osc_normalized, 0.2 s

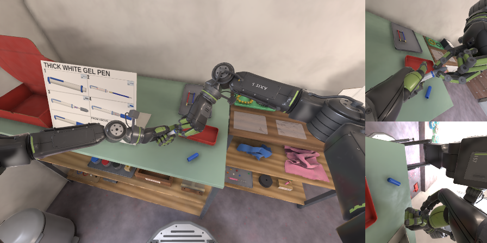R 433 8 151, 11 74 -66, -99 0 -16, 3, tips 15 38 124, 24 56 125, 5 55 125, -10 43 56, -22 41 51. L 406 19 81, -46 -79 -40, -89 38 26, 0, tips 54 -100 78, 23 -46 56, 5 -44 53, -13 -42 49, -29 -43 48. Base. Head 0 49. Camera 102 1 570, 65 0 -76, 0 -100 0

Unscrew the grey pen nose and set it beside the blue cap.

[-0.003, 0.000, 0.004, -0.066, -0.447, 0.415, 1.00, 0.000, 0.000, 0.000, 0.000, 0.000, 0.000, 0.000, 0.000, 0.000, 0.000, 0.000, 0.000, 0.000, 0.000, 0.000, 0.000, 0.000, 0.000, 0.000, 0.000, 0.000, 1.00, 0.000, 0.000, 0.000, 0.000, 0.000, 0.000, 0.000, 0.000, 0.000, 0.000, -0.006, -0.006, 0.000, 0.000, 0.000, 0.000, 0.000, 0.000, 0.000, 0.000]
